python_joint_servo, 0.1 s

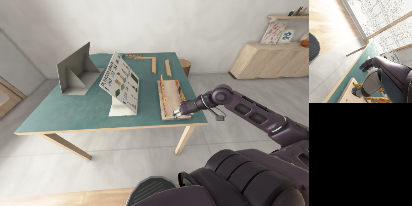R joints -40 69 41 131 96 -64 -55, 336 -289 951, 26 -8 -96, 30 95 0, 52, tips 10 14 105, 18 78 105, 3 79 106, -8 34 56, -18 32 50. Torso joints 663. Base. Head -24 48. Camera 122 -35 1383, 61 -27 -74, -41 -91 0
arm.servo_j([-0.695, 1.212, 0.708, 2.279, 1.672, -1.110, -0.954])
arm.gripper.move(0.052)
arm.move_thumb(0.010, 0.014, 0.105)
arm.move_index(0.018, 0.078, 0.105)
arm.move_middle(0.003, 0.079, 0.106)
arm.move_ring(-0.008, 0.034, 0.056)
arm.move_little(-0.018, 0.032, 0.050)
torso.move(0.663)
base.move(0.000, 0.000, 0.000)
head.move(-0.420, 0.839)

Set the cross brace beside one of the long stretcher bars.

arm.servo_j([-0.695, 1.213, 0.707, 2.278, 1.672, -1.109, -0.954])
arm.move_ring(-0.009, 0.034, 0.055)
base.move(0.022, 0.062, -0.002)
head.move(-0.418, 0.839)
